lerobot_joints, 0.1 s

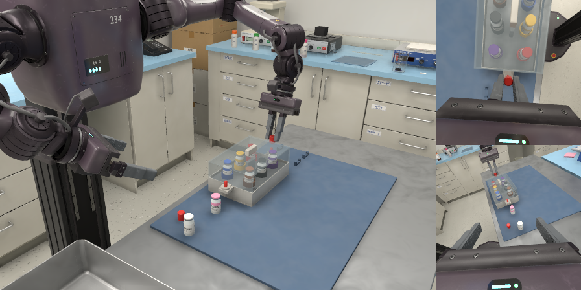R joints -20 59 23 137 -66 20 -120, 352 -142 1072, 19 84 -51, 95 -28 -11, 110. L joints 115 81 -127 107 -69 16 -155, 404 351 955, 0 -31 -95, -100 1 0, 17. Torso joints 777. Base. Camera 868 -600 1420, -52 74 -43, 82 57 0
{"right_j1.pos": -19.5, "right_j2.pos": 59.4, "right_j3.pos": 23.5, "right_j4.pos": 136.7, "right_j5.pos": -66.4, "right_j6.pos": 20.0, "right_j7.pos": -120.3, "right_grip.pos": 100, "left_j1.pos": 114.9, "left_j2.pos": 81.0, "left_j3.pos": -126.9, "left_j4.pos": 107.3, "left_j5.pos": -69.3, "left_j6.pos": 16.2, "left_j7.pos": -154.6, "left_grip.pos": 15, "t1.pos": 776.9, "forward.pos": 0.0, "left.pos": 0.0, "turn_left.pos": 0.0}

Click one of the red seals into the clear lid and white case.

{"right_j1.pos": -19.5, "right_j2.pos": 59.5, "right_j3.pos": 23.4, "right_j4.pos": 136.6, "right_j5.pos": -66.4, "right_j6.pos": 20.0, "right_j7.pos": -120.3, "right_grip.pos": 100, "left_j1.pos": 114.7, "left_j2.pos": 80.8, "left_j3.pos": -126.9, "left_j4.pos": 107.2, "left_j5.pos": -69.1, "left_j6.pos": 16.2, "left_j7.pos": -154.4, "left_grip.pos": 10, "t1.pos": 776.8, "forward.pos": 0.0, "left.pos": 0.1, "turn_left.pos": 0.0}
